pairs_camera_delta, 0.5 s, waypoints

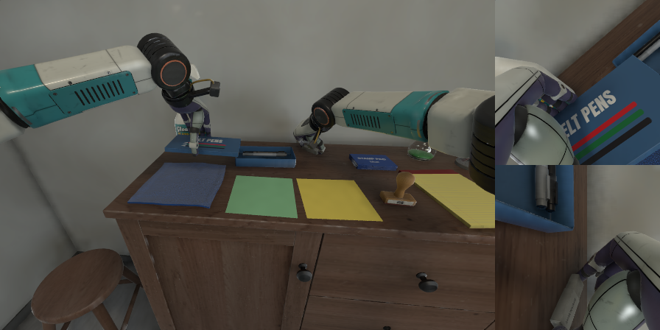R 212 -58 697, 45 54 71, -63 -37 68, 32, tips 14 12 122, 15 83 123, 7 34 82, -8 30 74, -17 31 65. L -122 -61 548, 0 88 48, -9 48 -87, 90, tips 15 6 123, 21 -100 120, 4 -98 123, -12 -98 120, -28 -93 102. Camera 298, 0 -88 -48

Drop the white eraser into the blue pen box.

R: position x=-3 y=-28 z=-26 rotation rx=-0.1 ry=-0.9 rz=-0.5 grip=-16 thumb thumb_x=+2 thumb_y=+14 thumb_z=-2 index index_x=+1 index_y=-14 index_z=+0 middle middle_x=+0 middle_y=-2 middle_z=-8 ring ring_x=+0 ring_y=-2 ring_z=-6 little little_x=+1 little_y=-1 little_z=-6 | L: position x=+0 y=+0 z=+0 grip=-15 thumb thumb_x=-1 thumb_y=-25 thumb_z=+1 index index_x=+0 index_y=+8 index_z=+2 middle middle_x=+1 middle_y=+11 middle_z=+1 ring ring_x=+0 ring_y=+2 ring_z=+0 little little_x=+0 little_y=-1 little_z=+0
